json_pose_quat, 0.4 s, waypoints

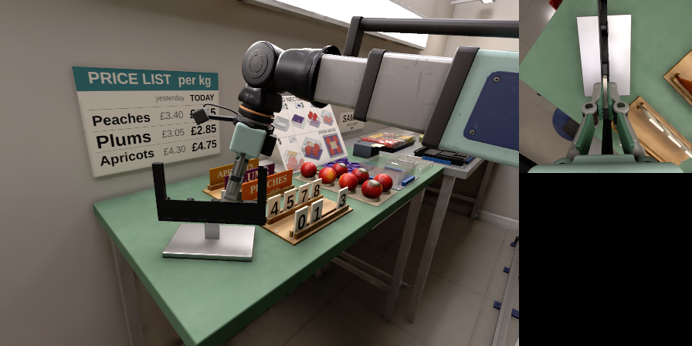R 120 -611 119, 18 -21 -96, -75 -66 0, 4. Base. Camera 423 -257 321, -69 -64 -33, -69 72 3
{"arm": {"position": [0.120, -0.611, 0.119], "rotation": [0.059, 0.901, -0.409, 0.129], "gripper": 0.004}, "base": [0.000, 0.000, 0.000]}

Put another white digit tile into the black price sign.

{"arm": {"position": [0.119, -0.611, 0.118], "rotation": [0.059, 0.902, -0.409, 0.125], "gripper": 0.038}, "base": [-0.001, 0.000, 0.000]}
